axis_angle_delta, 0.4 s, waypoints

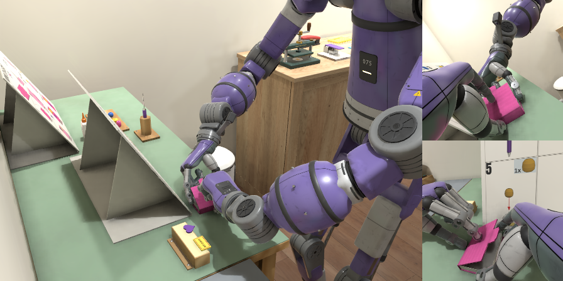R 429 -100 797, 1 67 -75, 100 -3 -1, 45, tips 16 8 124, 15 92 126, 6 45 62, -10 43 56. L 435 -56 813, -3 -62 -79, 3 79 -62, 21, tips 15 -21 125, 16 -71 125, 6 -44 74, -10 -40 66. Base. Camera 821 623 1385, -43 -77 -47, -87 49 -1

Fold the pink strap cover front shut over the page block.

right position: 0.0 0.1 0.0; gripper: 3.0; thumb: 0.0 2.0 -0.2; index: 0.1 -2.1 0.0; middle: 0.0 0.0 0.1; ring: 0.0 -0.1 0.0
left position: 0.0 -0.7 -0.7; rotation: 1.00 -0.07 0.00 7.0; gripper: 2.1; thumb: 0.0 0.0 -0.1; index: -0.1 -0.1 0.1; middle: 0.0 0.1 0.0; ring: 0.0 0.0 0.0
base: 0.0 0.0 0.0
